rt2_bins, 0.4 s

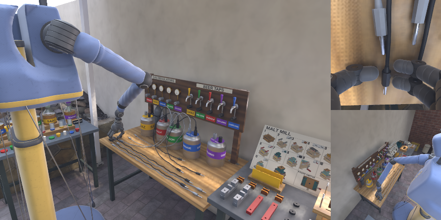R 536 245 5, -8 20 -98, -99 -9 7, 22, tips 0 -23 159, 15 21 160, -15 22 160. Base. Camera -210 -1355 845, 61 73 -31, 77 -63 2

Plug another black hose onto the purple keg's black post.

0 128 128 128 128 128 128 234 128 133 128 128 124 128 128 124 128 128 128 128
